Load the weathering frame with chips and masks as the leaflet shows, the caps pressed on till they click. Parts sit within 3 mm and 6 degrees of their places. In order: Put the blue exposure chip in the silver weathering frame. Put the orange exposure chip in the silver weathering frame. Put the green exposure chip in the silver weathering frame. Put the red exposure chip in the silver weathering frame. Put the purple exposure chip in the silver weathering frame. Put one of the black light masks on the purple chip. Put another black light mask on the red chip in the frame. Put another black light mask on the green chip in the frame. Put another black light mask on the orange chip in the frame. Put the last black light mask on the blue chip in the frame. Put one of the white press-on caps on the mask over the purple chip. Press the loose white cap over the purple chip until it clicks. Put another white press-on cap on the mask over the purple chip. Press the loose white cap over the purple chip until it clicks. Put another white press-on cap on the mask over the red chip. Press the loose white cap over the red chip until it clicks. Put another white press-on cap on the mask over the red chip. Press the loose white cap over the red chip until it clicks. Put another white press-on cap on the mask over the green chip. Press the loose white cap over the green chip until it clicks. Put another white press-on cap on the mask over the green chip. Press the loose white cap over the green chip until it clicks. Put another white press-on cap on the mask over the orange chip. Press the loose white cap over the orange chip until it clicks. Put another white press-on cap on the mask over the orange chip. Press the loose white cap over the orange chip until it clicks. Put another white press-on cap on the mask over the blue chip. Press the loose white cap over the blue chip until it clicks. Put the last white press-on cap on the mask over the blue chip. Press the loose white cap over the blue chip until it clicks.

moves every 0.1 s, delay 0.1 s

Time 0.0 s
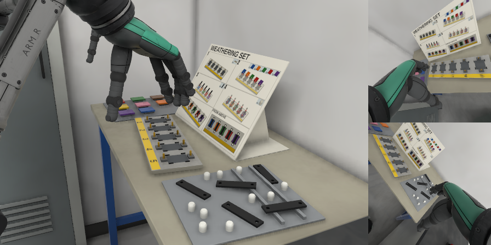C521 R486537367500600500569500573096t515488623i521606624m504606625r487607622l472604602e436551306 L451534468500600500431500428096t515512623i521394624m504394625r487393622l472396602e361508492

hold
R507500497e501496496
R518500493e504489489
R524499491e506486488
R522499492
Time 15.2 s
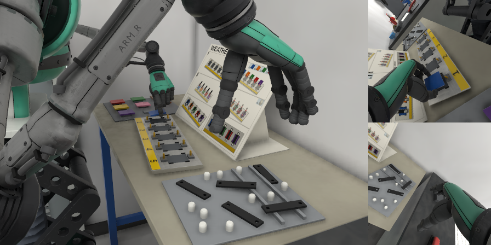C521 R526537353500600500591500542096t515488623i521606624m504606625r487607622l472604602e450546317 L480591517506600501469500595025t515482624i515428625m506455563r490457556l478458551e393518542

L500505500
L500505500
L500505500
L500505500
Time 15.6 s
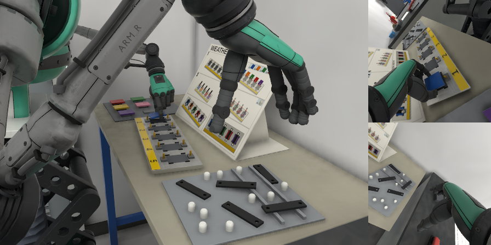C521 R526536353500600500591500542096t515488623i521606624m504606625r487607622l472604602e450546317 L480593517506600501469500595025t515482624i515428625m506455563r490457556l478458551e393518542

L500505500
L500505500
L500505500
L500505500
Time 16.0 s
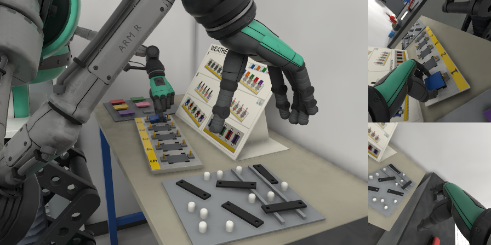C521 R526536353500600500591500542096t515488623i521606624m504606625r487607622l472604602e450546317 L480595517506600501469500595025t515482624i515428625m506455563r490457556l478458551e394519541

L499505500
L500500500
hold
hold
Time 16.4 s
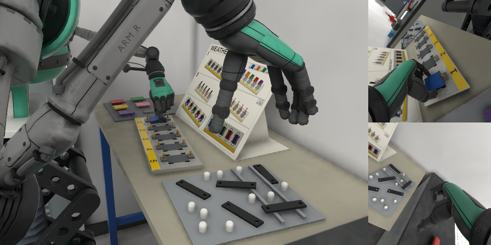C521 R526537352500600500591500542096t515488623i521606624m504606625r487607622l472604602e450546317 L480596517506600502469500595025t515482624i515428625m506455563r490457556l478458551e394520541

hold
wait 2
L497500500
L495499500
hold
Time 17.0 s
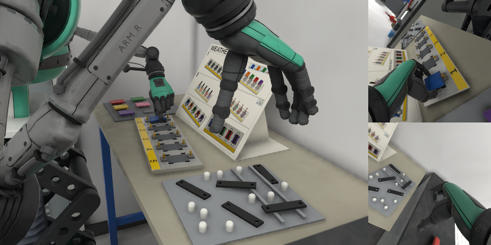C521 R526537353500600500591500542096t515488623i521606624m504606625r487607622l472604602e450546317 L479596517506600502469500595025t514482624i515428625m506455563r490457556l478458551e394520541

hold
Lt504485497
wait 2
L500500500500500500500
hold
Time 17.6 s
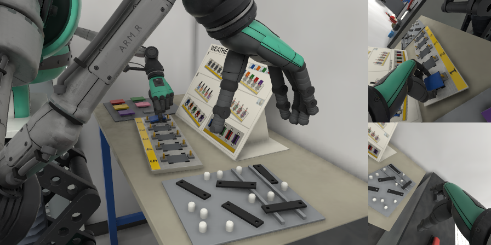C521 R526537353500600500591500542096t515488623i521606624m504606625r487607622l472604602e450546317 L479595517506600502469500595025t514481624i515428625m506455563r490457556l478458551e393519541

L499499500
hold
L500500500
hold
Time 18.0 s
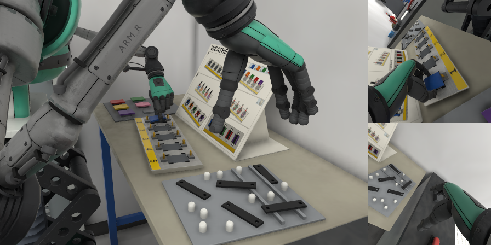C521 R526537353500600500591500542096t515488623i521606624m504606625r487607622l472604602e450546317 L479595517506600502469500595025t514481624i515428625m506455563r490457556l478458551e393519541

Lt504486498i501514497
hold
hold
L498499499t502492499i501507499
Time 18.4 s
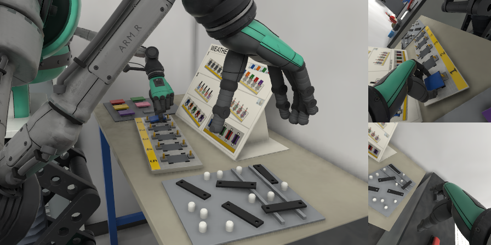C521 R526537353500600500591500542096t515488623i521606624m504606625r487607622l472604602e450546317 L479595517506600502469500595025t515482624i515428625m506455563r490457556l478458551e393519541

L497500499t500499500i501500500
Lt500501500i501499500
Lt501502500i501499500
Lt500502500i500498500
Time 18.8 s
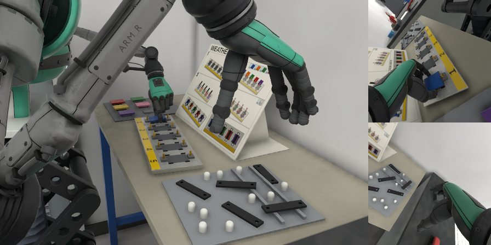C521 R526537353500600500591500542096t515488623i521606624m504606625r487607622l472604602e450546317 L479596517506600502469500595028t515483624i515426625m506455563r490457556l478458551e393519541

Lt500502500i500497500
Lt500507500i500491500m500501504r500502504l501502502
Lt500508500i500490500m500502507r500501503l500501503
Lm500501508r500502507l501502506
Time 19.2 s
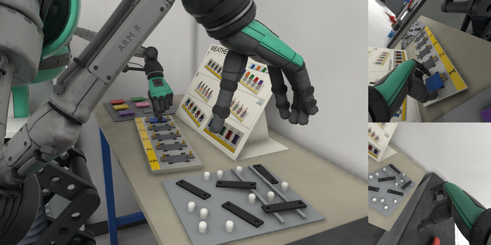C521 R526537353500600500591500542096t515488623i521606624m504606625r487607622l472604602e450546317 L479596517506600502469500595033t515486624i515422625m506456564r490457556l478459551e393519541

Lm500500506r500500504l500500504
Lm500499504r500500504l500500502
Li500499500m500500503r500500502l500500502
Lm500500502r500500502
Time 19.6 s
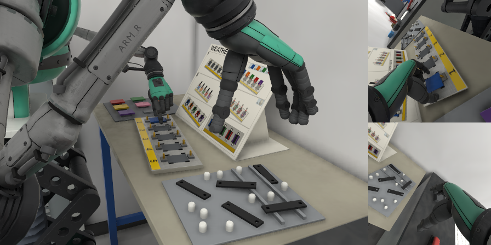C521 R526536353500600500591500542096t515488623i521606624m504606625r487607622l472604602e450546317 L479596517506600502469500595042t515493624i515414625m506457573r490459563l478460557e393519541

hold
L499499500r500501501l501500501
L499498500r500501501
L500494500500498500500
L500486500500495500500r500501501l500501501
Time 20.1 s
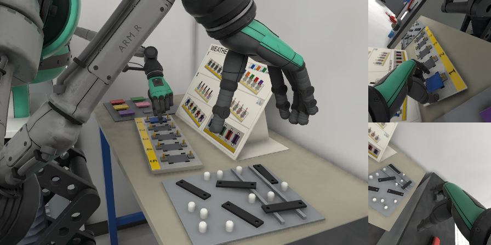C521 R526537353500600500591500542096t515488623i521606624m504606625r487607622l472604602e450546317 L478595517506600502468500595043t515493624i515414625m506457574r490459565l479460559e392519542

L500481501500490500500
L500482502500485501500
L500486502500482501500
L500488504500481500500
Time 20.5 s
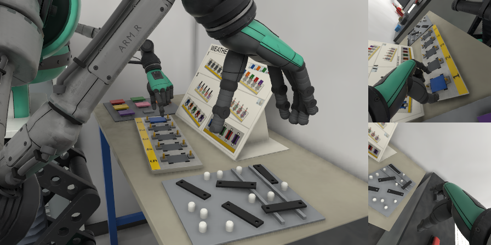C521 R526536353500600500591500542096t515488623i521606624m504606625r487607622l472604602e450546317 L479588518505600503451500587043t515493624i515414625m506457574r490460566l478461560e387515542

L500489506500480500500
L500490508500480500500
L500492510499480500500
L500495511499480500500
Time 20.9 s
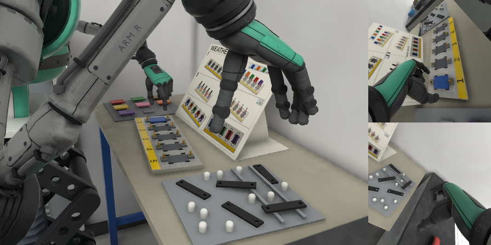C521 R526537353500600500591500542096t515488623i521606624m504606625r487607622l472604602e450546317 L478584520504600504431500572043t515493624i515414625m506457574r490460566l478461560e383511543

L500496512500480500500
L499498512500481500500
L500499512500481500500
L500500512500480500500
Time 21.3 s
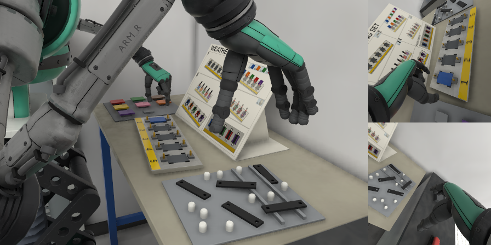C521 R526537353500600500591500542096t515488623i521606624m504606625r487607622l472604602e450546317 L478583525503600504414501551043t515493624i515414625m506457574r490460566l478461560e378508542

L500499512500480500500
L499500513500480500500
L500500513500480500500
L500500513500480500500
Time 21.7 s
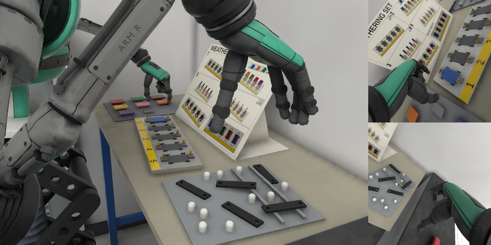C521 R526536353500600500591500542096t515488623i521606624m504606625r487607622l472604602e450546317 L478583530501600504403500525043t515493624i515414625m506457574r490460566l478461560e376506542

L500499513500480500500
L500499512500480500500
L500500512499480500500
L500500513499480500500
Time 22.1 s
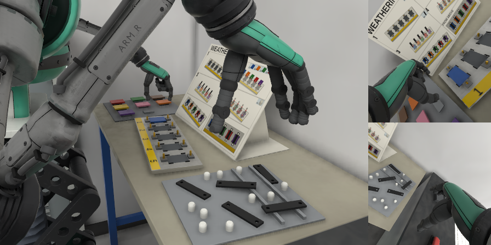C521 R526536353500600500591500542096t515488623i521606624m504606625r487607622l472604602e450546317 L478583535500600504400500497043t515493624i515414625m506457574r490460566l478461560e374505542

L500500513500480500500
L500499512500480500500
L500500512500480500500
L500500512500481500500
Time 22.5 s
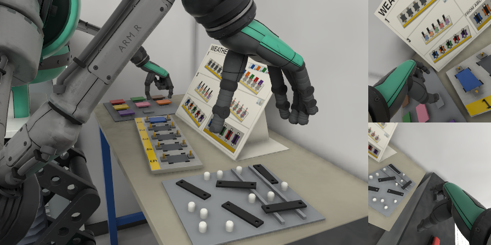C521 R526536353500600500591500542096t515488623i521606624m504606625r487607622l472604602e450546317 L478583541499600503406500466043t515493624i515414625m506457574r490460566l478461560e375506542

L500500513500481500500
L500499513500480500500
L500499513500480500500
L500500512500480500500
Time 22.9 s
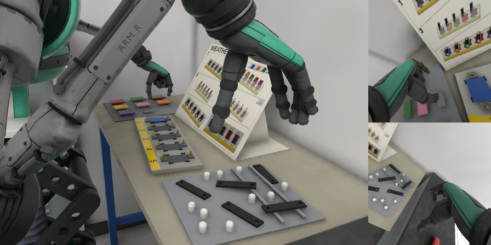C521 R526536353500600500591500542096t515488623i521606624m504606625r487607622l472604602e450546317 L478583546499600502419500442043t515493624i515414625m506457574r490460566l478461560e377508542

L500500512500480500500
L500500512500480500500e510505501
L500499513500481500500e511504501
L500500513500481500500e511505501
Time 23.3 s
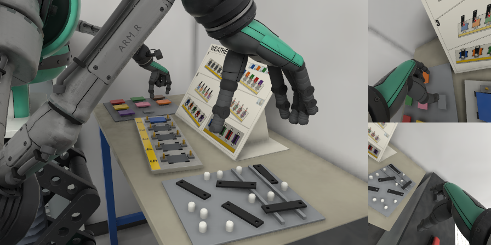C521 R526536353500600500591500542096t515488623i521606624m504606625r487607622l472604602e450546317 L478583551499600501438500422043t515493624i515414625m506457574r490460566l478461560e381510542

L499501513500480500500
L500500512500480500500
L500499513500480500500
L500500512500481500500
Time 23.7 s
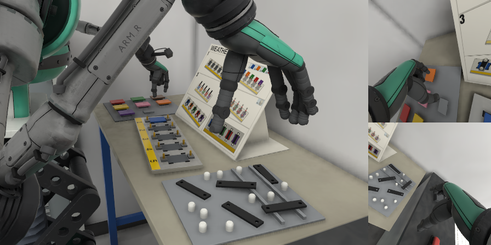C521 R526537353500600500591500542096t515488623i521606624m504606625r487607622l472604602e450546317 L478583556499600500459500409043t515493624i515414625m506457574r490460566l478461560e384512543

L500499512501481500500
L500499513501480500500
L500500513500480500500
L500501512500480500500
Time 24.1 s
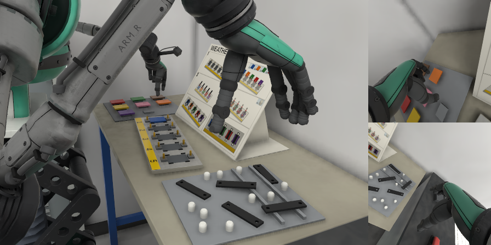C521 R526536353500600500591500542096t515488623i521606624m504606625r487607622l472604602e450546317 L478583562499600500489500401043t515493624i515414625m506457574r490460566l478461560e391517542

L500501512500481500500
L500501512500481500500
L500503512500480500500
L500505511500480500500e518506497
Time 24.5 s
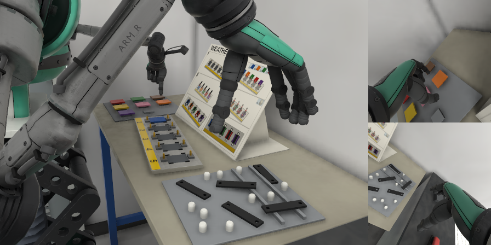C521 R526536353500600500591500542096t515488623i521606624m504606625r487607622l472604602e450546317 L478584567499600499517500401043t515493624i515414625m506457574r490460566l478461560e397520541

L500509511501481500500e517506497
L500513510501482500500
L499516507500486500500
L500515504
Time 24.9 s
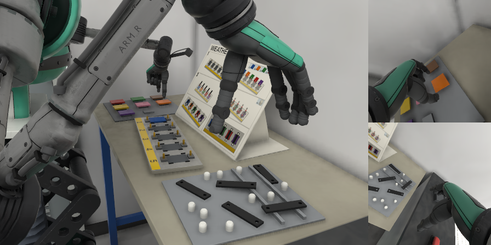C521 R526537353500600500591500542096t515488623i521606624m504606625r487607622l472604602e450546317 L478588571500600500540500409043t515493624i515414625m506457574r490460566l478461560e404523540

L499512502
L499507500
L500503500
hold
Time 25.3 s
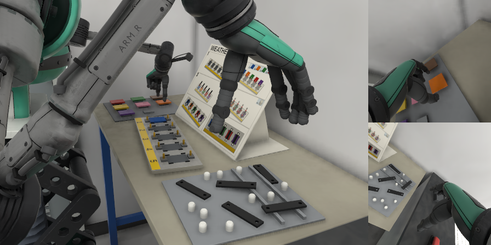C521 R526536353500600500591500542096t515488623i521606624m504606625r487607622l472604602e450546317 L477592571500600500542500409043t515493624i515414625m506457574r490460566l478461560e404524539

hold
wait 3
L501505500t500495500i500506500
L502511500501499500500t500489500i500512500
L502513500t500489500i500512500
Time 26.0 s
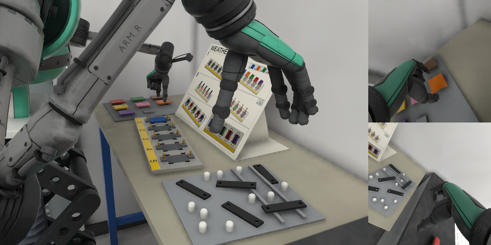C521 R526536353500600500591500542096t515488623i521606624m504606625r487607622l472604602e450546317 L478593571500600500541500409041t515492624i515415625m506457574r490460566l478461560e405525539

L501509500t500490500i500511500
L500505500t500492500i500505500
Lt501501500i500502500
Lt501496499i501508499m500500498r500499498l501500499
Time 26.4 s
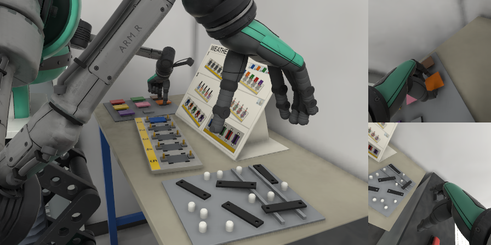C521 R526537353500600500591500542096t515488623i521606624m504606625r487607622l472604602e450546317 L478596571500600501542501409025t514482625i515426626m506457574r490460566l478461560e406527538

Lt501490498i501513497m500500497r500500497l501500497
Lt501487498i502514497m500500497r500500497
Lt501484497i502515497m500500497r500500497l501500497
Lm500500497r500500497l501499497
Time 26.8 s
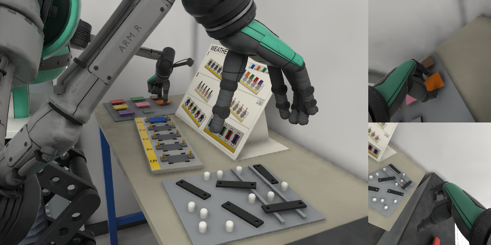C521 R526537353500600500591500542096t515488623i521606624m504606625r487607622l472604602e450546317 L478597571500600501542501409025t515482624i515428625m506457571r490460563l479461557e406527538

Lm500500497r500500497
Li501515497m500500497r500500497l500500498
L500493500t501485498m500500497r500499497l500500498
L500479500
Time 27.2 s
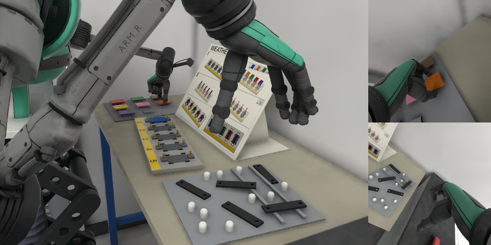C521 R526537352500600500591500542096t515488623i521606624m504606625r487607622l472604602e450546317 L478597571500600501542501409024t515481624i515428625m506457567r490460559l479461554e406526538

L500468492500501500500m500500497r500499498l500499498
L501464477500503500500
L501472461499504501500
L502485451499503501500m500499499r499499499l500499499e501498500
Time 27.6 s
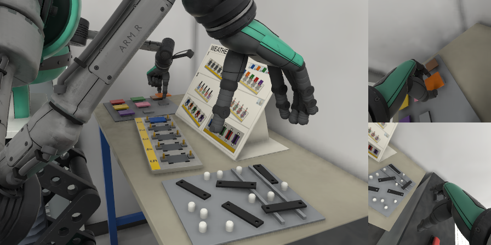C521 R526536353500600500591500542096t515488623i521606624m504606625r487607622l472604602e450546317 L478586567500600501541501409025t515482625i515428625m506456564r490459557l479460552e404524539

L502497445499503501500e506504497
L503500443499503501500e510508495
L502501442499504502500t500485497m500499499r500498499l500499500e513511493
L502500442499504501500e516511492
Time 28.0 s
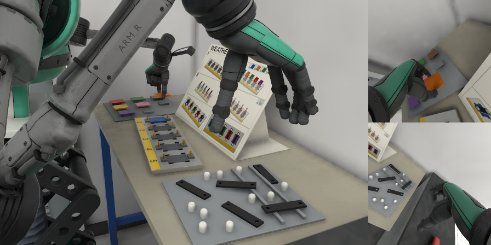C521 R526537353500600500591500542096t515488623i521606624m504606625r487607622l472604602e450546317 L479583543499600500536500407025t515482625i515428625m506456563r490458556l478459551e407526538

L502500442499503501500e522501494
L502501442499503501500e529488497
L503500443500503501500e536479496
L502501443499504502500e538480493
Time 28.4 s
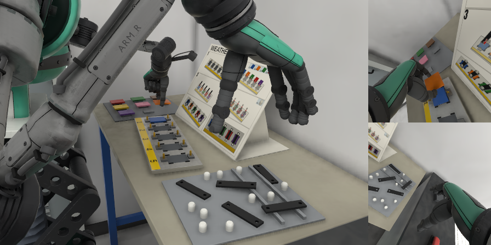C521 R526536353500600500591500542096t515488623i521606624m504606625r487607622l472604602e450546317 L480583520498600500531500405025t514481624i515428625m506455562r490457556l478458551e417523536

L501505449499503502500e537485489
L501513458499502501500e531493487
L501517472e521501488
L500516486
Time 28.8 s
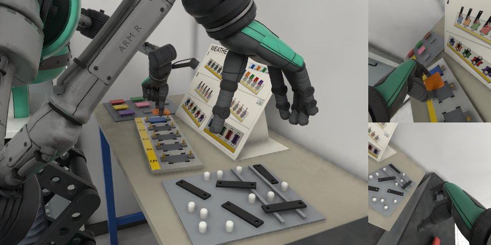C521 R526537352500600500591500542096t515488623i521606624m504606625r487607622l472604602e450546317 L481585502497600500528501404025t514481624i515428625m506455562r490457556l478458551e428519533

L500513496
L500507500
L500503500
hold
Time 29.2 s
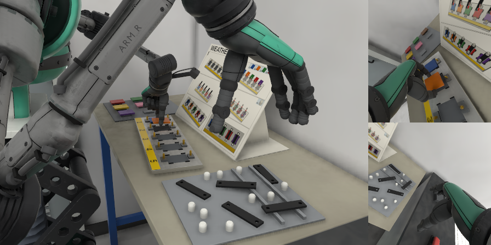C521 R526536353500600500591500542096t515488623i521606624m504606625r487607622l472604602e450546317 L481590499497600499527500404025t514481624i515428625m506455562r490457556l478458551e430521531

L500500500
hold
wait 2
L500502500
L501504500
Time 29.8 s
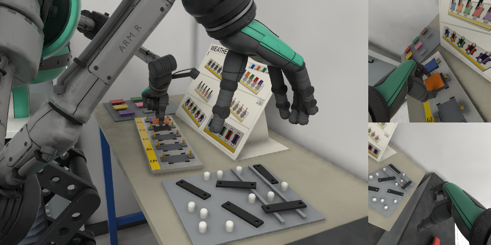C521 R526536353500600500591500542096t515488623i521606624m504606625r487607622l472604602e450546317 L481591499497600499527500404025t514481624i515428625m506455562r490457556l478458551e430521531

L501507500
L500509500
L500509500
L500506500
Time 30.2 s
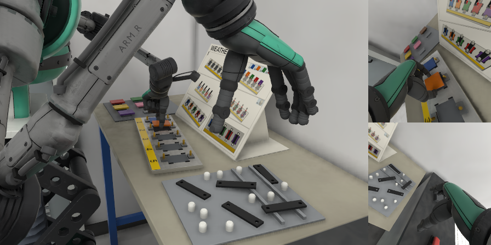C521 R526537353500600500591500542096t515488623i521606624m504606625r487607622l472604602e450546317 L481594499497600499527500404025t514481624i515428625m506455562r490457556l478458551e431523530

L501503500
L502501500
L502500501
hold
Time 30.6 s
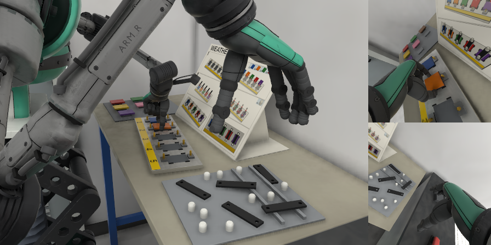C521 R526537353500600500591500542096t515488623i521606624m504606625r487607622l472604602e450546317 L482595499497600499527500404025t514481624i515428625m506455562r490457556l478458551e431523529

L501499500
hold
hold
hold
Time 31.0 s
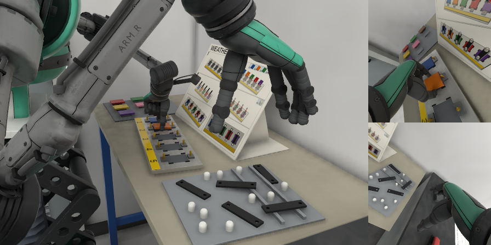C521 R526536353500600500591500542096t515488623i521606624m504606625r487607622l472604602e450546317 L482595499497600499527500404025t514481624i515428625m506455562r490457556l478458551e431523529

Lt501493499i501508499
Lt501500500i501500500
Lt500501500i500499500
Lt500501500i500499500
Lt500502500i500498500
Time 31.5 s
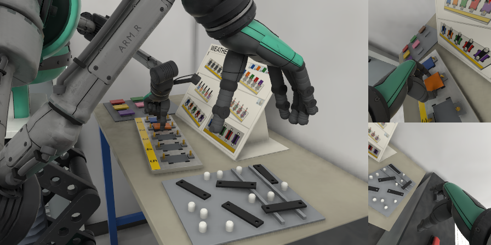C521 R526537353500600500591500542096t515488623i521606624m504606625r487607622l472604602e450546317 L482595499497600499527500404028t514483624i515426626m506455562r490457556l478458551e431523529

Lt500503500i500498500
Lt500507500i500491500m500501504r500502504l501502502
Lt501509500i500489500m500502507r500501503l500501503
Lt501506500m500501508r500502507l501502506
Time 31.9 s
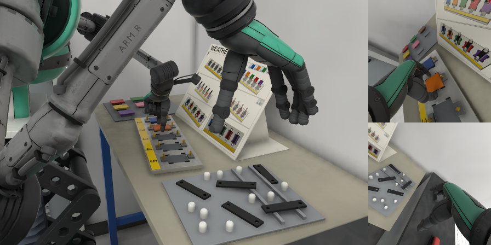C521 R526537353500600500591500542096t515488623i521606624m504606625r487607622l472604602e450546317 L482595499497600499527500404038t514490624i515417626m506456566r490458558l478459553e431523529

Lt501503500m500500506r500500504l500501504
Lm500500505r500500504
Lr500500502l500500502
Lr500500502
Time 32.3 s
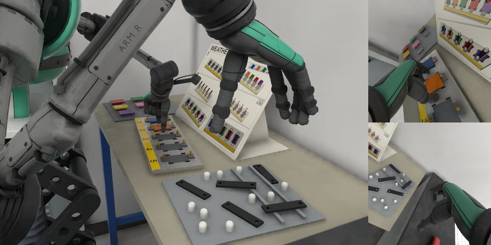C521 R526537353500600500591500542096t515488623i521606624m504606625r487607622l472604602e450546317 L482595499497600499527500404043t515493624i515414626m506457574r490459564l478460558e431523529

L500499500
Lr500501501l500500501
L500498500r500501501
L499492501
L499482501r500500501
L497474509r500500501l501501501
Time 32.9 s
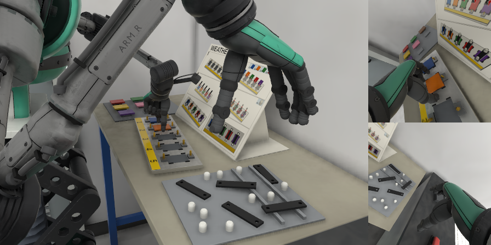C521 R526537353500600500591500542096t515488623i521606624m504606625r487607622l472604602e450546317 L482594499497600499527500404043t515493624i515414626m506457574r490460565l478460559e431523530

L492471522500498500500e484481516
L486477536500497500500
L482488544500497500500
L480498548500497500500
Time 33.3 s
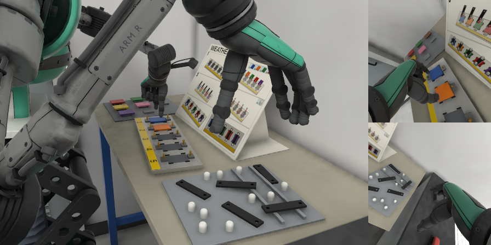C521 R526537352500600500591500542096t515488623i521606624m504606625r487607622l472604602e450546317 L479583507497600499529500404043t515493624i515414626m506457574r490460566l479461560e425516535

L481500549501497499500
L481500549501496499500e465487512
L481499549500496500500
L481499549500497500500
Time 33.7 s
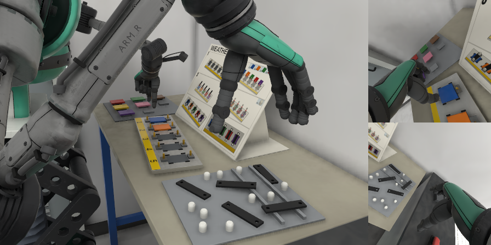C521 R526536353500600500591500542096t515488623i521606624m504606625r487607622l472604602e450546317 L470583529498600499534500406043t515493624i515414626m506457574r490460566l479461560e406510543

L481500549500497499500
L481500549501497499500
L480500549501496499500
L480499549
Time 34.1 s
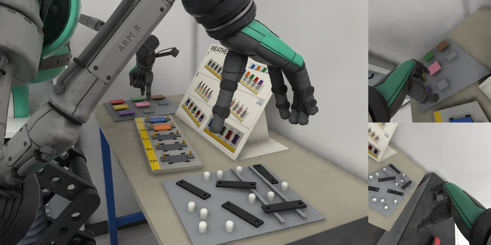C521 R526537353500600500591500542096t515488623i521606624m504606625r487607622l472604602e450546317 L464583547499600499538500407043t515493624i515414626m506457574r490460566l479461560e395508544

L481499549501497500500
L481500548501496500500
L481502548501496499500
L484508542
